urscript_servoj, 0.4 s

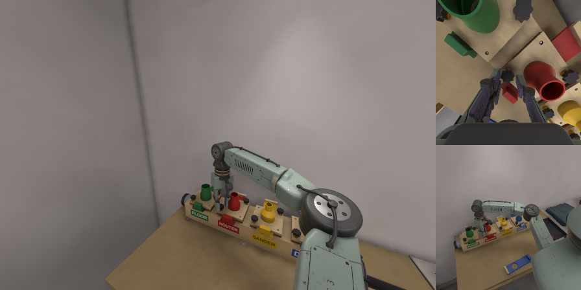R joints 15 109 -87 81 109 -96 22, 725 267 136, -1 0 -100, 72 -70 -1, 30. Torso joints 593. Base. Camera 238 41 569, 85 43 -29, 45 -89 0
servoj([0.2536, 1.9014, -1.5098, 1.4116, 1.9003, -1.6824, 0.3891])
rq_move(191)
set_torso([0.593])
set_base([0.000, 0.000, 0.0000])

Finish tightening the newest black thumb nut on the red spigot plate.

servoj([0.2391, 1.9020, -1.5138, 1.4020, 1.8898, -1.6808, 0.4007])
rq_move(192)
set_base([0.000, 0.000, -0.0008])
